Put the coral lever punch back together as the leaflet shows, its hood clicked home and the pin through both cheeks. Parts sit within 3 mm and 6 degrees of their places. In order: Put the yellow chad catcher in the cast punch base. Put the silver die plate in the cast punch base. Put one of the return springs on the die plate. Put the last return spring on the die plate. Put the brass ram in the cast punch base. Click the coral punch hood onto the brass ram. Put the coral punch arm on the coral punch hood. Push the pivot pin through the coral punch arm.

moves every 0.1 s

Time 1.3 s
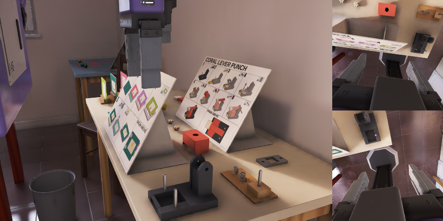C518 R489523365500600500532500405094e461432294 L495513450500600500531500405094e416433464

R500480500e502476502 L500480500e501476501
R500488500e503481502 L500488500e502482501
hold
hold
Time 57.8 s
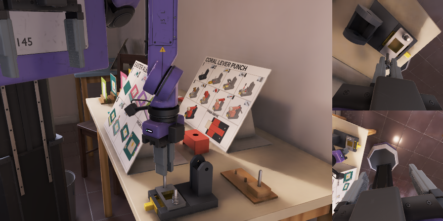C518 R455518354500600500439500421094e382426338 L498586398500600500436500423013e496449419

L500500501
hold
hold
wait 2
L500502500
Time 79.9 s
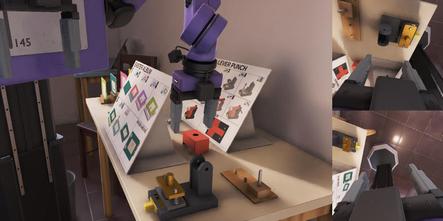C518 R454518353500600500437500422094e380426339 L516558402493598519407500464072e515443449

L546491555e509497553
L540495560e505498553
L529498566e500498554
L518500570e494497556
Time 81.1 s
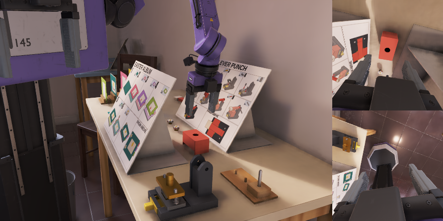C518 R454518353500600500437500422094e380426339 L526572464492598519407500462072e515446494

L495539513e521525495
L497528507e516520495
L499515503e509512497
Le504505498
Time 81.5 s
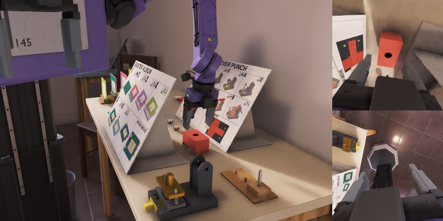C518 R454518353500600500437500422094e380426339 L525584467492598519407500462072e521454492

hold
hold
L498511502
L497521504e510518499
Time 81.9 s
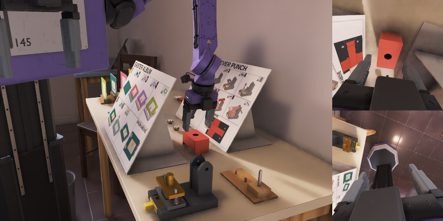C518 R454518353500600500437500422094e380426339 L524586468492598519407500462072e522455491

L497527505500499500500e513524498
L498526504e511523500
L499522503e509520500
L499517501500500499500e507517500
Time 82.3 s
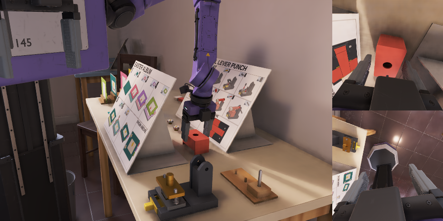C518 R454518353500600500437500422094e380426339 L524595469492598519408500461072e526463491

L500510500
hold
L500501500
hold
hold
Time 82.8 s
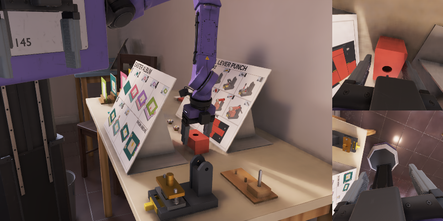C518 R454518353500600500437500422094e380426339 L524597469493598519408501461072e527466491

L500500500500500500460
L500500500500500500460
L500500500500500500460
L500500500500500500490
L500499500500500500490
L500495500500500500490
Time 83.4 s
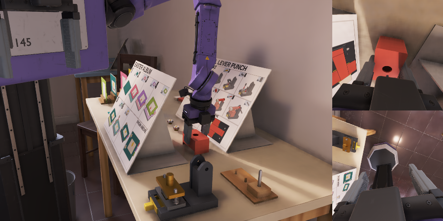C518 R454518353500600500437500422094e380426339 L524597469493598519408501461053e527466491

L500489500
L500483500
L499480500
L499481500
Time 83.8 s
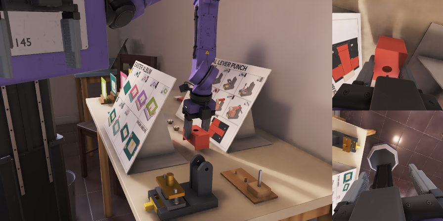C518 R454518353500600500437500422094e380426339 L524592469493598519408501461053e525461491

L499485500e492488503
L500492500
L500497500
hold
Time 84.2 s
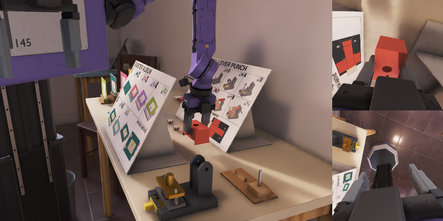C518 R454518353500600500437500422094e380426339 L523588469493598519408501461053e523457492

hold
hold
L501487495
L503473489
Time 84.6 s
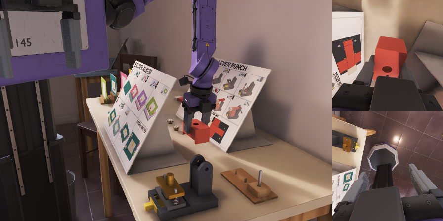C518 R454518353500600500437500422094e380426339 L524586468493598519408501461053e523457492

L507457476500501500500e482471498
L509450463e482472497
L511451448
L512458438500501501500
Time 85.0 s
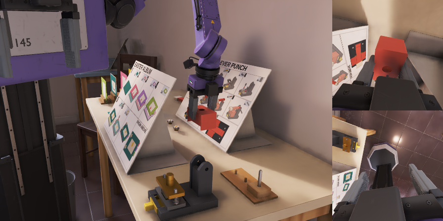C518 R454518354500600500437500422094e380426339 L527569455493598519407501462053e517447490

L510470430
L505480425e511500455
L495489422499501500500e511503447
L484495422e508505442
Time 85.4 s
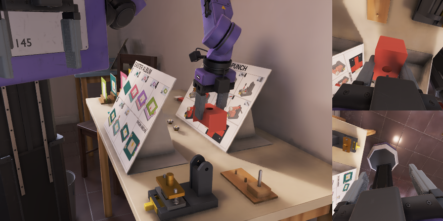C518 R454518353500600500437500422094e380426339 L528562429493598520407501463053e519445474

L472499425499501500500e503505439
L462503429
L454507434498501501500
L450511439
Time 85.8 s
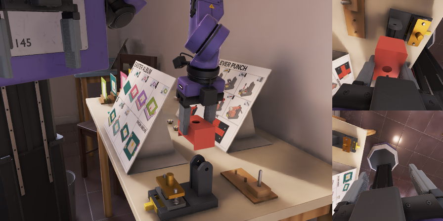C518 R454518353500600500437500422094e380426339 L514563405493598520407501464053e518446452

L452518448e489515446
L459524459e491519452
L472527474e495520464
L485524486e498517477
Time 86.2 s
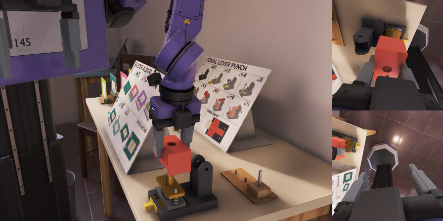C518 R454518353500600500437500422094e380426339 L501571392493598520407501464053e514452434

L494516494
hold
hold
hold
